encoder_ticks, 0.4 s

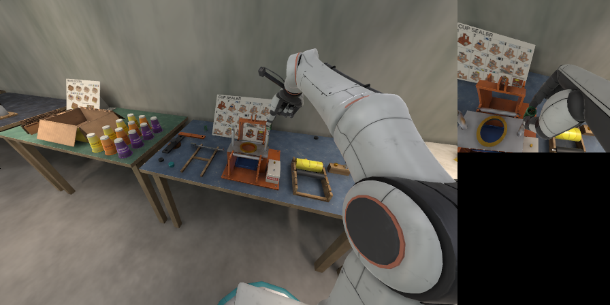R joints -12 7 77 -22 63 18, 700 162 299, 11 28 -95, 96 -27 3, 8, tips 21 46 177, 22 87 178, 10 64 89, -15 61 79, -31 59 72. Torso joints 265. Base. Head 15 37. Camera 25 179 606, 77 21 -60, 26 -97 0
1908,2131,2928,1793,2761,2254,8,21,46,177,22,87,178,10,64,89,-15,61,79,-31,59,72,265,0,0,2048,2220,2469

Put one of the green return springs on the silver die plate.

1910,2127,2948,1799,2744,2260,0,22,56,174,24,77,176,10,64,89,-15,61,79,-30,59,73,265,0,0,2048,2220,2469
